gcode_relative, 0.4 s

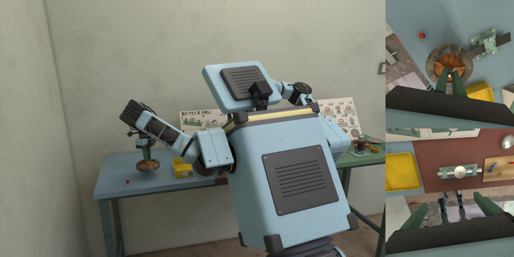R 427 -63 248, 0 0 -100, 0 -100 0, 110. L 546 414 103, 1 0 -100, 70 -71 1, 13. Base. Camera -804 589 669, 91 -29 -29, -31 -95 -4

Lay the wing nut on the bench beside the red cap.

T2 G91 G1 X0.0 Y0.2 Z3.4 A-0.1 B0.1 C0.9 S9.7
